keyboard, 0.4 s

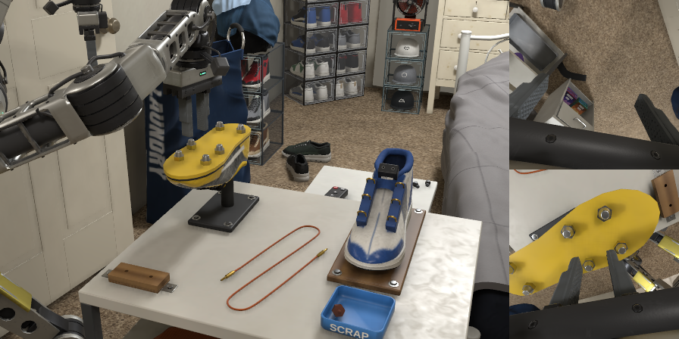R -114 403 1116, 0 100 0, -60 0 -80, 32. L -401 374 1528, 0 100 0, -26 0 97, 110. Base. Camera 633, 0 40 92, 100 1 0

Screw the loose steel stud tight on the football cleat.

R> a10 f31 w21 q12
